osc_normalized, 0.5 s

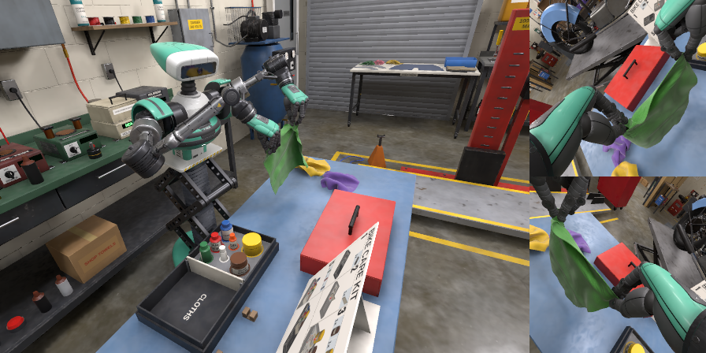R 546 -119 280, -8 12 -99, 88 48 -1, 0, tips 15 40 125, 24 49 125, 7 49 125, -10 43 56, -22 42 51. L 536 68 316, 1 0 -100, -95 32 -1, 0, tips 14 -37 124, 24 -47 125, 5 -50 125, -10 -43 56, -22 -42 51. Base. Camera 1036 -825 663, -51 70 -49, 82 57 -5

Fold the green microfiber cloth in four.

[0.067, -0.003, 0.200, -0.164, -0.115, 0.068, 1.00, 0.000, 0.000, 0.000, 0.000, 0.000, 0.000, 0.000, 0.000, 0.000, 0.000, 0.000, 0.000, 0.000, 0.000, 0.000, 0.000, 0.004, -0.011, 0.000, 0.000, 0.000, 1.00, 0.000, 0.000, 0.000, 0.000, 0.000, 0.000, 0.000, 0.000, 0.000, 0.000, 0.000, 0.000, 0.000, 0.000, 0.000, 0.000, 0.000, 0.000]
